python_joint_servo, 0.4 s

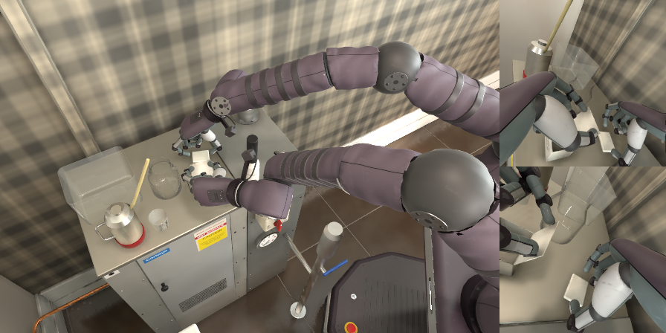R joints -14 63 -18 56 14 29 -28, 812 -138 20, 0 0 -100, 92 38 0, 33, tips 15 7 126, 15 76 127, 6 35 80, -9 32 70, -22 32 63. L joints -22 53 -4 94 21 -32 41, 767 -47 90, 50 -73 -47, -83 -56 0, 18, tips 15 -17 140, 15 -66 141, 7 -35 80, -9 -32 70, -22 -32 63. Torso joints 500. Camera 518 435 800, 15 -58 -80, -97 -26 1
right.servo_j([-0.249, 1.106, -0.313, 0.977, 0.240, 0.508, -0.487])
right.gripper.move(0.033)
right.move_thumb(0.015, 0.007, 0.126)
right.move_index(0.015, 0.076, 0.127)
right.move_middle(0.006, 0.035, 0.080)
right.move_ring(-0.009, 0.032, 0.070)
right.move_little(-0.022, 0.032, 0.063)
left.servo_j([-0.383, 0.919, -0.067, 1.649, 0.359, -0.555, 0.720])
left.gripper.move(0.018)
left.move_thumb(0.015, -0.017, 0.140)
left.move_index(0.015, -0.066, 0.141)
left.move_middle(0.007, -0.035, 0.080)
left.move_ring(-0.009, -0.032, 0.070)
left.move_little(-0.022, -0.032, 0.063)
torso.move(0.500)

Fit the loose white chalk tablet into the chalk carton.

right.servo_j([-0.249, 1.105, -0.314, 0.978, 0.240, 0.510, -0.487])
left.servo_j([-0.392, 0.955, -0.072, 1.609, 0.374, -0.554, 0.716])
left.gripper.move(0.046)
left.move_thumb(0.015, 0.002, 0.140)
left.move_index(0.015, -0.086, 0.141)
